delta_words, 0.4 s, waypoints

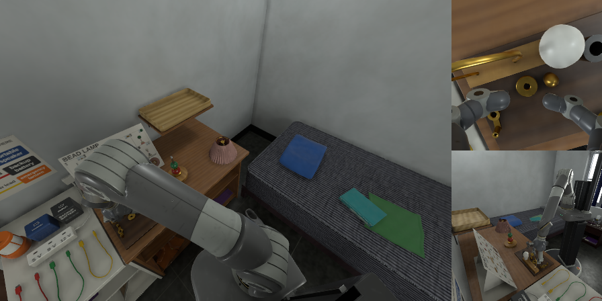R -488 835 346, -7 99 15, 89 0 45, 42, tips 0 -34 158, 30 124 157, 0 31 160, -30 124 158. Base. Camera 1650, 0 73 69, 100 0 0

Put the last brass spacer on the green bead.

R down 33 away 2 tipaway 0 open 1t500500500i500500500m500500500r500501499 B500500500
